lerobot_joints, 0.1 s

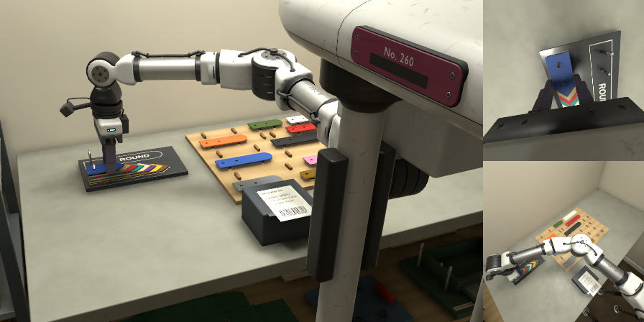R joints 3 96 -95 68 99 -85 -24, 789 337 50, 0 6 -100, 100 -3 0, 39. Torso joints 615. Base. Camera -343 493 620, 82 -35 -45, -39 -92 1
{"j1.pos": 3.3, "j2.pos": 96.2, "j3.pos": -94.8, "j4.pos": 67.8, "j5.pos": 98.9, "j6.pos": -84.7, "j7.pos": -24.4, "grip.pos": 35, "t1.pos": 614.8, "forward.pos": 0.0, "left.pos": 0.0, "turn_left.pos": 0.0}

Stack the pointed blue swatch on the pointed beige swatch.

{"j1.pos": 3.3, "j2.pos": 96.0, "j3.pos": -94.8, "j4.pos": 67.9, "j5.pos": 98.7, "j6.pos": -84.6, "j7.pos": -24.4, "grip.pos": 45, "t1.pos": 614.8, "forward.pos": -0.2, "left.pos": 0.0, "turn_left.pos": 0.0}
